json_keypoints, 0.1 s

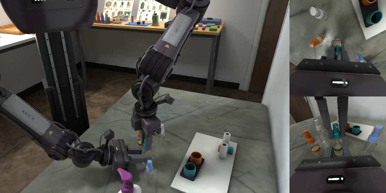R 394 163 35, 22 94 -26, 97 -23 0, 28. L 395 165 84, 0 0 -100, 100 -6 0, 19. Base. Camera 898 -110 573, -77 42 -47, 48 88 -1
{"right": {"points": [368.1, 50.0, 66.8, 371.2, 168.2, 35.5, 417.6, 157.4, 35.4]}, "left": {"points": [395.2, 165.1, 204.1, 414.8, 163.8, 84.1, 375.6, 166.0, 84.1]}, "base": [0.0, 0.0, 0.000]}

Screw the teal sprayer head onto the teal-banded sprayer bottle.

{"right": {"points": [368.2, 49.5, 66.6, 375.2, 166.9, 35.4, 413.8, 157.8, 35.3]}, "left": {"points": [395.2, 164.2, 201.8, 409.9, 163.1, 81.8, 380.5, 164.6, 81.8]}, "base": [0.0, 0.1, 0.000]}
